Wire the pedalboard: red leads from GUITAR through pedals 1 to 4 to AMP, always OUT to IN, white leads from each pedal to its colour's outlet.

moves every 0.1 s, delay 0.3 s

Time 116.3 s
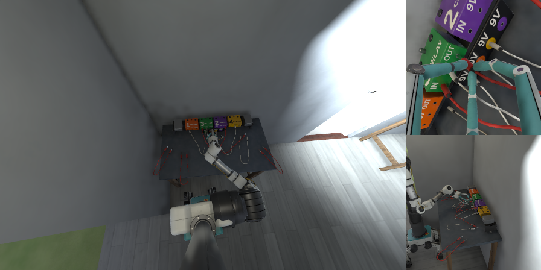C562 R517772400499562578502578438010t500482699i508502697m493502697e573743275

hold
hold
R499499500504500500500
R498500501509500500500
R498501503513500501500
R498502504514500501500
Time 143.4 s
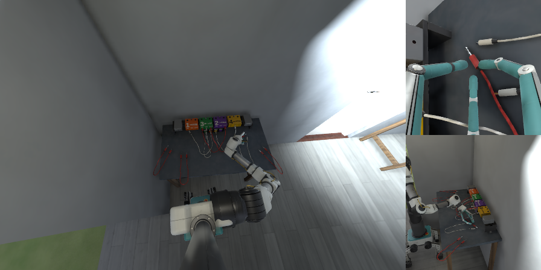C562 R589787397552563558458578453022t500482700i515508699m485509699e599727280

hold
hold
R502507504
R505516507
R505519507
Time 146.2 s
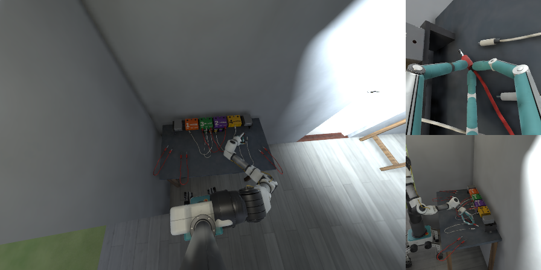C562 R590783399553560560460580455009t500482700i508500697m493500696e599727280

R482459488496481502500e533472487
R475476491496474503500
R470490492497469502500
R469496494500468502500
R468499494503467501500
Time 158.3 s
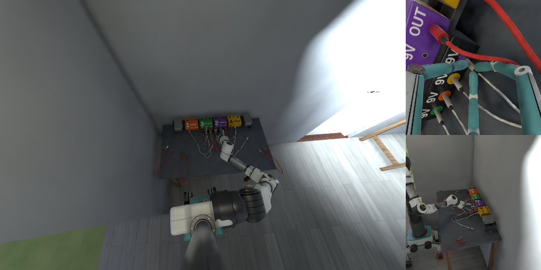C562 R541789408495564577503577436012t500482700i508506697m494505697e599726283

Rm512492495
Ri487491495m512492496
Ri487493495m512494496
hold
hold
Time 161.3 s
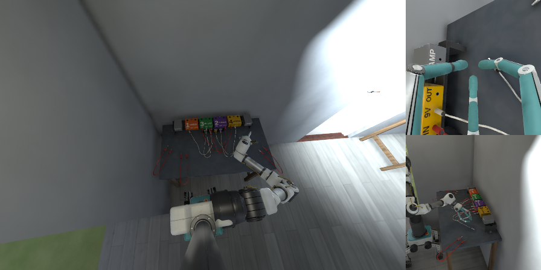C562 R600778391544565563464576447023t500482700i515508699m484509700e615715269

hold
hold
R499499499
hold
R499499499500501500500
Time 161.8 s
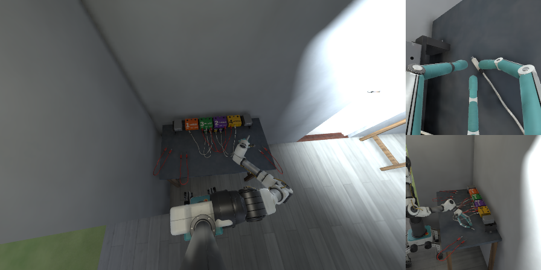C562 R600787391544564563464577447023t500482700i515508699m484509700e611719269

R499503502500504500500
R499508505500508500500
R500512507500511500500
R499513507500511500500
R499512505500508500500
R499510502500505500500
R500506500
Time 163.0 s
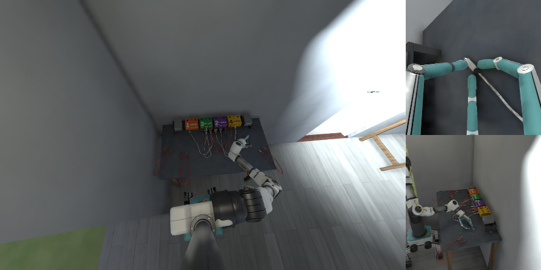C562 R601793394553564555456577454020t500482700i515506698m485506699e602727275

Ri480492492m521492492
Ri486494494m515493494
Ri488499495m510500496
Ri489501497m509503497
hold
Ri490500497m510500497
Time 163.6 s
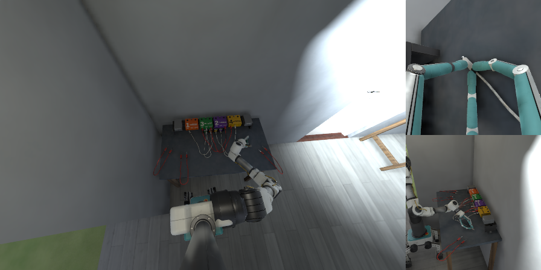C562 R601794393553564555455576453009t500482700i507500696m493501697e601727274

hold
Rm509500497
hold
hold
R499485499
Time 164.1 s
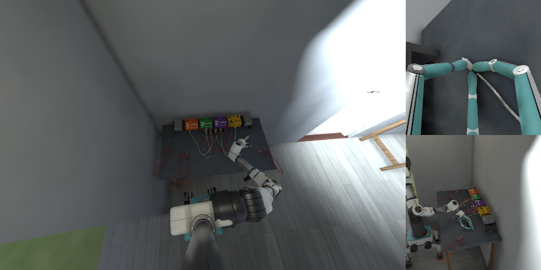C562 R601794393553564555456576453010t500482700i507501697m492503697e601727274

R499469499
R499451500e513488500
R498442499
R492437500499497501500
R482441500498493501500
R466458500497486502500
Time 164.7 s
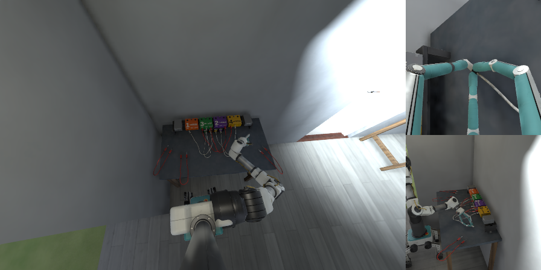C562 R600778393553565555456576453010t500482700i507502697m492504697e605724274

R450477501496480502500
R440491502496475502500
R437496502497474502500
R437499502499473502500e502498501
R436499501501473501500
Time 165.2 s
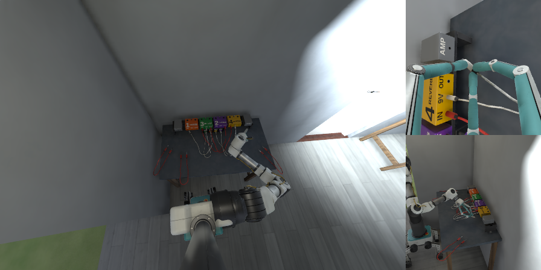C562 R581764395535569564468572439010t500482700i507502696m492504697e610718277

R436499502503472501500
R437499503504473500500
R443505505505476500500
R451512509505480500500
R468517513504487500500
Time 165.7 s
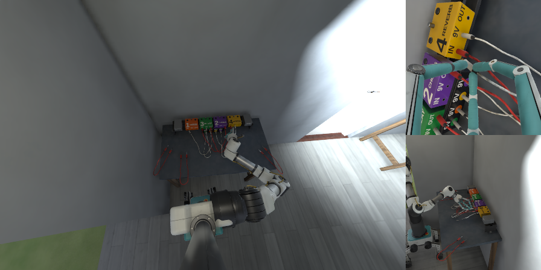C562 R553764397508568573492573432010t500482700i507501696m492504697e609718279

R484518515
R495512511
hold
R499500500
hold
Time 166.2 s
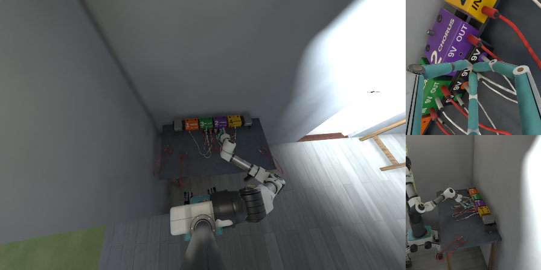C562 R540771403495564576505577436010t500482700i507501696m492504697e605721281

hold
R499499500500503500500
R498498501500507500500
R497498504500507500500
R498498505500505500500e489508503
R498498506
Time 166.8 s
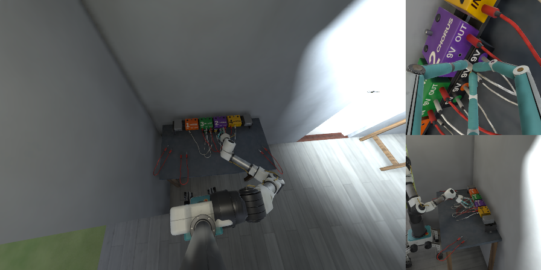C562 R539771403496564576503577436010t500482700i507501696m492504697e603723282

R499498506
R499497506
R499497506
R499497504
hold
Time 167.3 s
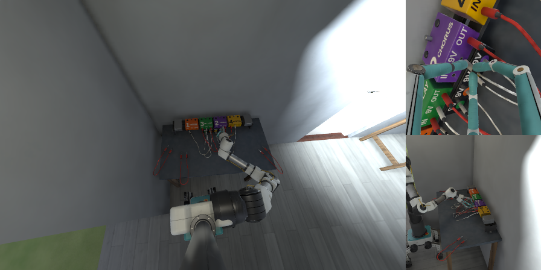C562 R539771406500565576499576435010t500482700i507502697m492505697e599725284

hold
hold
R499498503
R498497506
R498496508
R499495509
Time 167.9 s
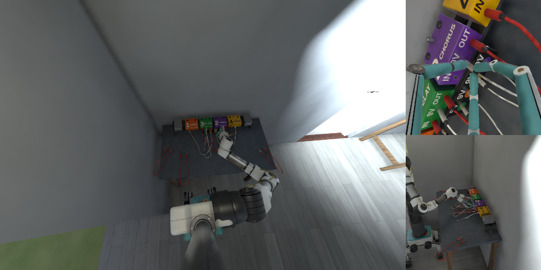C562 R539771407500565576499576435011t500482700i507503697m492506697e599725285

R499495510
R499496509
Ri490494496m509493496
hold
R499497506i490492496
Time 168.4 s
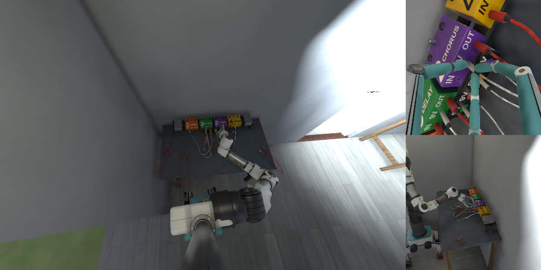C562 R539770410500565576499576435014t500482700i507507697m492510697e598725287

Rm508491497
hold
Ri492494497m506493498
R499497503i497498499m502498499
R500497500t500499500i501500500m499500500
R500494495
R502489490i500499500m500499500
R514483482500498499500
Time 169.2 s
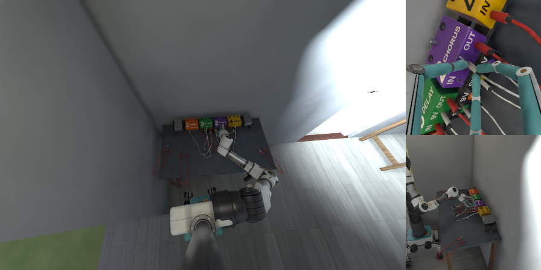C562 R539770410500565576499576435017t500482700i508508697m492512697e598724288

R528481476500495500500t500501500i503501501m498499501
R547486474499492500500i505501502m496499502
R559494472499490500500i506501502m495499502e562442464
R567497472499489500500m497499501e561429463
R568498472499489500500m498499500e554421466
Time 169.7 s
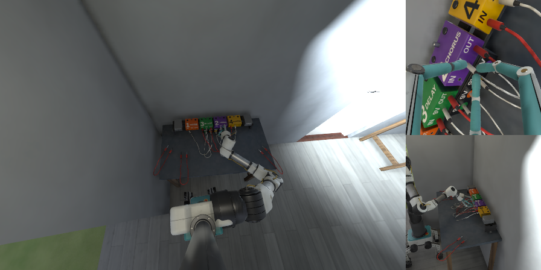C562 R546764404498565576502576435018t500482700i510508697m490510698e611716280

R563497475500489500500i501500501e544419473
R557498478500490500500m499500500e533419485
R546498481500491500500i501500500e522428495
R533499485499493500500e512447502
R522500489499495501500e506466501
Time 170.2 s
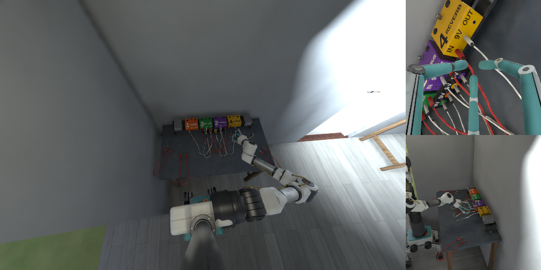C562 R574764392485565574512576436022t500482700i515509699m485509699e633683267

R517500491500496501500e503482499
R517499492500497500500e503489493
R517501491500497500500e502500487
R518500491500497500500e502507480
R522499490500497500500
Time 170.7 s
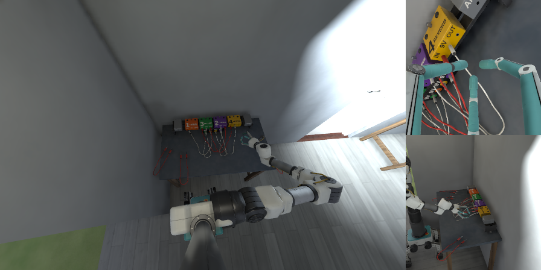C562 R587763386478565572518576437023t500482700i516509699m485509699e636665267

R535498485500494500500
R553498478501491500500
R566498473502489501500e495533447
R570498470503489501500e492533457
R568498472503489501500
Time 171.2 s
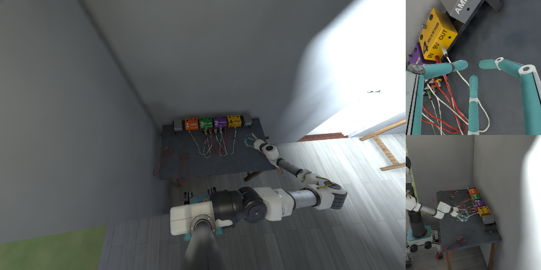C562 R601764381472565570523576439023t500482700i516509699m485509699e637670254

R567500473503489501500
R565507474503489502500
R561517475503489502500
R547530480503491501500
R532541486502493500500e489534536
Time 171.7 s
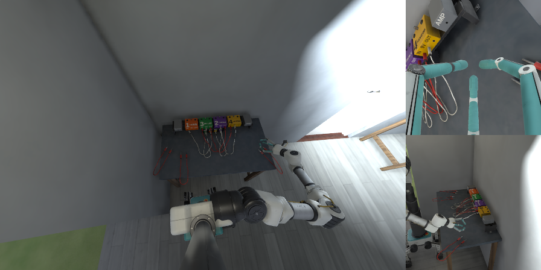C562 R628765370460562567531578446023t500482700i516509699m485509699e633682242

R519545491501495500500e485534539
R512540494501497500500e483534539
R507529496501498499500e483530532
hold
R499504498
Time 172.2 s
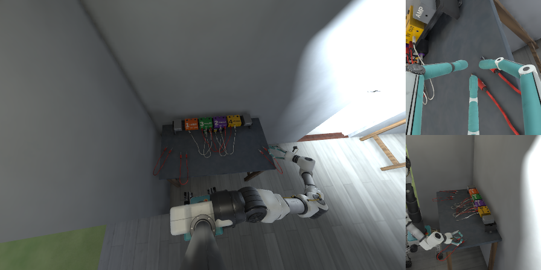C562 R646782363450558564535581453023t500482700i516509699m485509699e628696256

hold
hold
hold
hold
hold
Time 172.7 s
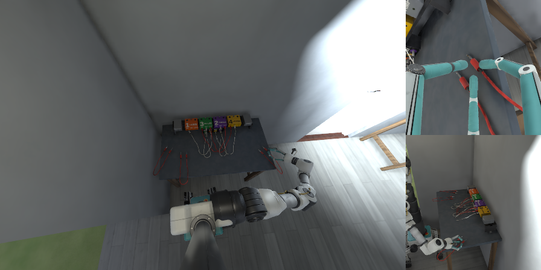C562 R647787362450559564536581454023t500482700i516509699m485509699e626700259

R496497497
hold
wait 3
R494506502
R491514505
R490518505
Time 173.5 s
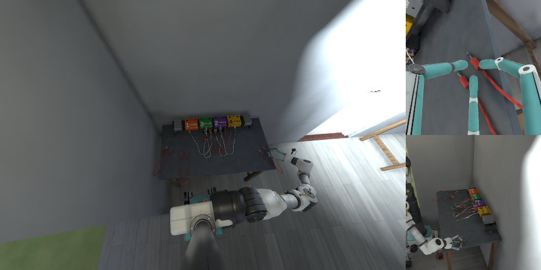C562 R647787362450559564536581454023t500482700i516509699m485509699e626699258

R493514503
R495508499
hold
R497501498499500500500i500502501
Ri500503501m499503501
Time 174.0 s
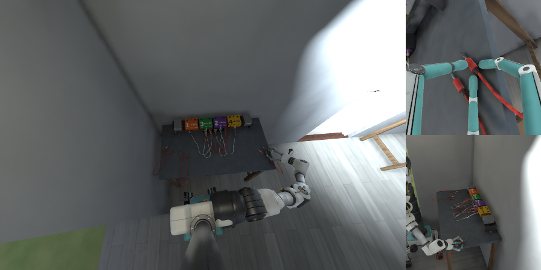C562 R645793364450558564536581454022t500482700i515507699m485507699e622705263

Ri500504501m499504501
Rm499505502
Ri488496499m512496499
Ri477491491m523490491
Ri481492492m519492492
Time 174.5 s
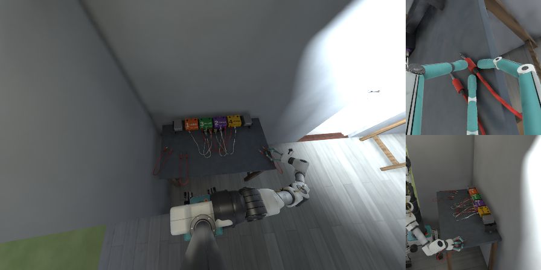C562 R645793365450559564536581454020t500482700i515506699m485506699e622705265

Ri485497494m515497494
Ri485501495m515501495
hold
Rm515499495
hold
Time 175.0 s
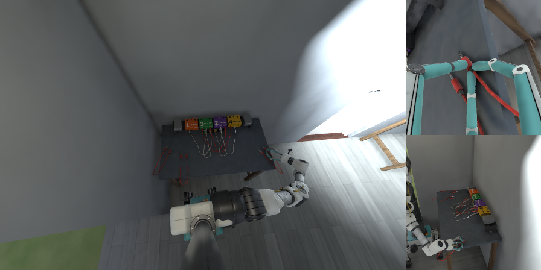C562 R644794364450559564536581453009t500482700i507501697m493501697e622705264

hold
hold
R497484497500501500500
R495471499500502500500
R486463506499506499500
R475465516498510499500e516472469
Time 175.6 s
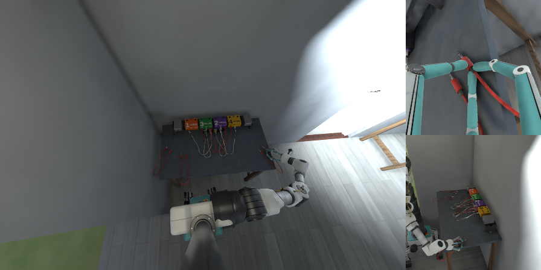C562 R644792364450559564536581453010t500482700i507502697m493502697e623704263

R463470526498514499500e512477474
R456476533499516499500
R451480536500517499500
R450481538500518499500
R450482538501518500500
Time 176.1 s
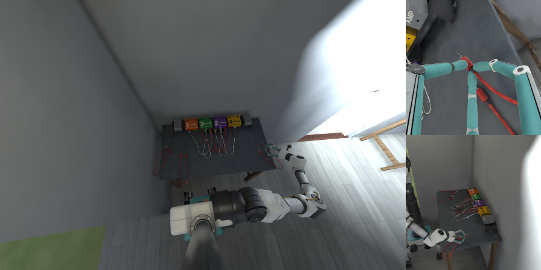C562 R634780373462562569529579446010t500482700i507502697m493502697e630691250

R451483538501518500500
R451484538502517501500
R453483538503517500500
R462489533503514500500e496502533
R475496527502509500500e492513526
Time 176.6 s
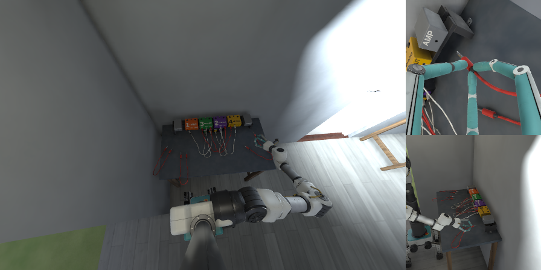C562 R614773392482561577513579441010t500482700i507502697m493502697e633685256

R486502516e493514514
R494502508500502500500
R498500501500501500500
hold
hold
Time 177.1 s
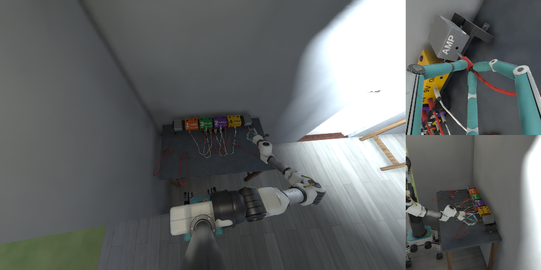C562 R604772403493559580505581441010t500482700i507502697m493502697e631687267

hold
hold
R500498500
R500499500
R500499500
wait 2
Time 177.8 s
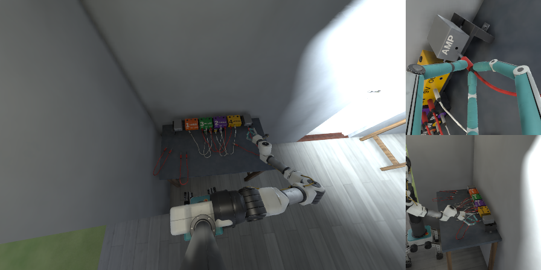C562 R604772403493559580505581441010t500482700i507502697m493502697e631687267

R499498503
R499499507
R499499509
R499499509
R498497508499501500500
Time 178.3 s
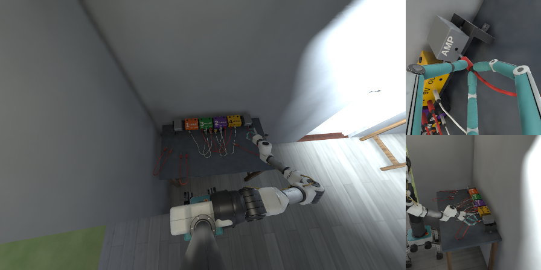C562 R604772404493559581505581441010t500482700i507502697m493502697e631687268

R498496507497501499500
hold
hold
R499499499
hold
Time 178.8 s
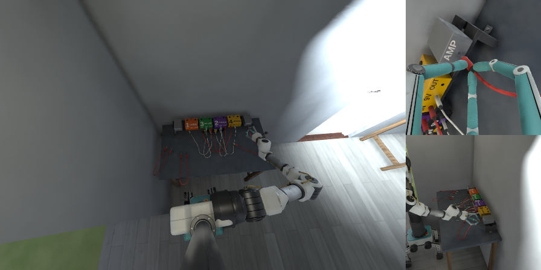C562 R604772408494561579505579439010t500482700i507502697m493502697e630686272

hold
R498498501505499501500
R497499503509499501500
R498501504512500501500
R500500505512501501500
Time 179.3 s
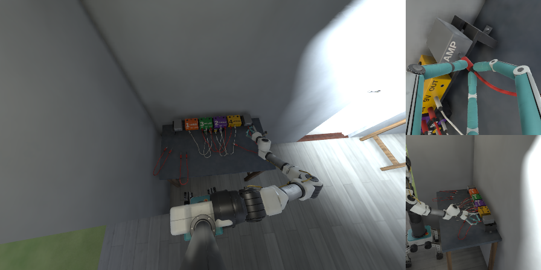C562 R604771409493559581505581441010t500482700i507503697m493503697e630687272

R501499508510501501500
R500498510
R499496512
R499494514
R499493515m514493495
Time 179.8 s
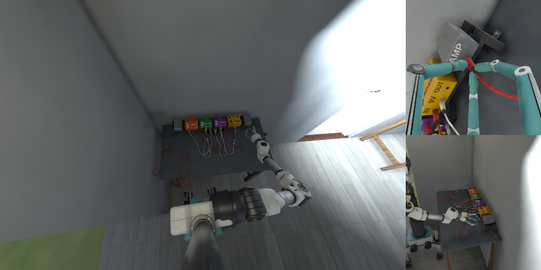C562 R603772411492548587503588452011t500482700i507505697m493505697e623705264

R499493515m515493495
R499493515
hold
hold
hold
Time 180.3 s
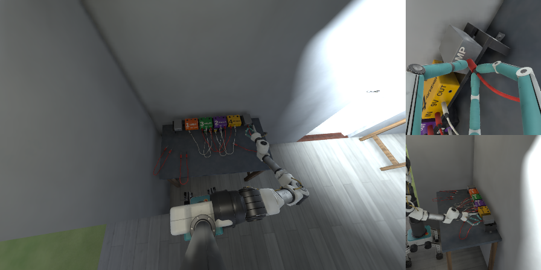C562 R604771415492548587503588452014t500482700i507508697m493508697e623704268

hold
R499496503i510501503m490501503
R500496500i512501504m488501503
R500493496i512500503m487501503
R500489489500499499500i504500501m495500501
R496482479498494498500i498500500m502500500
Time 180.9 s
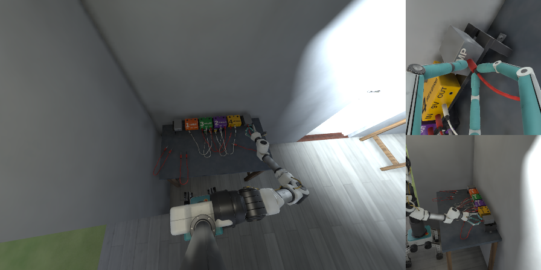C562 R604770414493547588503588453025t500482700i517509700m484509700e623704267

R492479472494488496500i496500499m504500499
R484483466491480495500
R480489464489473495500
R477495462490469496500
R476497461492467497500
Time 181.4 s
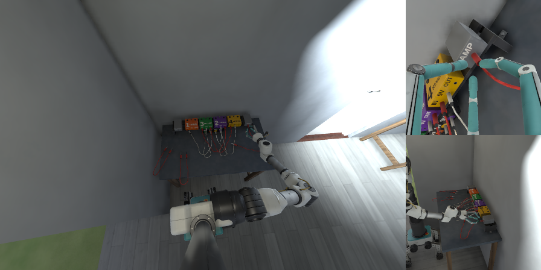C562 R600764404481554582516584448024t500482700i516509700m484509700e631689264

R476498461495466499500
R476500461497465501500e500498501
R478508462500466503500
R479518466502469504500
R485537475502479504500
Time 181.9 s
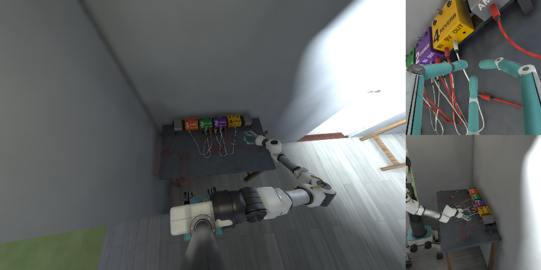C562 R588764387450562560542578454024t500482700i516509700m484509699e634677264

R491550487
R495550495500496501500
R497539498
R498521499
R498509498
